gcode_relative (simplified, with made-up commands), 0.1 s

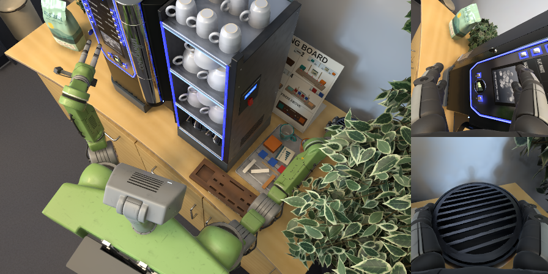R 823 -440 42, 78 -42 -47, -47 -88 1, 126, tips 19 -84 140, 18 76 144, -18 82 141, -18 -92 135. L 446 522 392, 74 50 -44, 60 -20 78, 126, tips 18 74 147, 18 -74 147, -18 -74 147, -18 74 147. Base. Camera -103 -276 1493, 39 23 -89, 47 -88 -2

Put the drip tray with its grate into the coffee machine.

T1 G91 G1 X-4.5 Y4.5 Z9.6
T2 G91 G1 X-0.5 Y0.0 Z0.2
